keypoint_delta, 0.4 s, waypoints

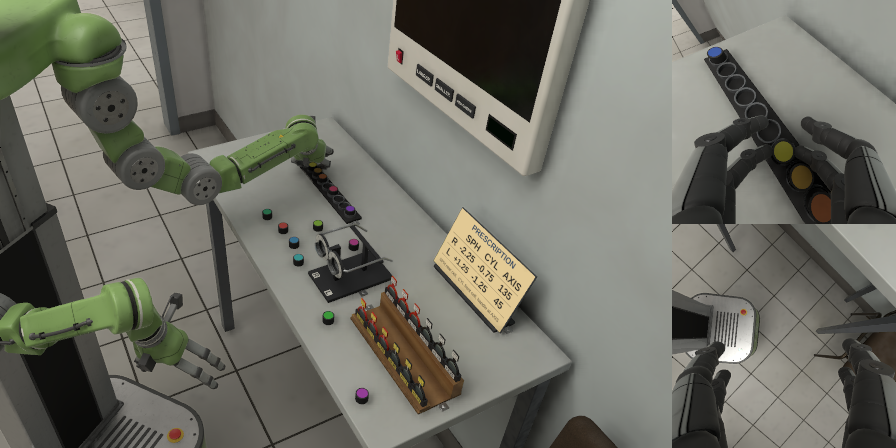R -267 995 756, 17 95 26, 95 -9 -31, 126, tips 18 -74 147, 18 74 147, -18 74 147, -18 -74 147. L -36 1061 1560, 11 76 65, 99 0 -17, 36, tips 18 26 146, 18 -26 146, -18 -21 145, -18 21 145. Base. Camera 1100, 2 64 77, 100 -3 0

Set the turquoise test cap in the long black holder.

R500500500 L500483499504499499495499501t500500500i500500500m500495501r500505501 B500500500
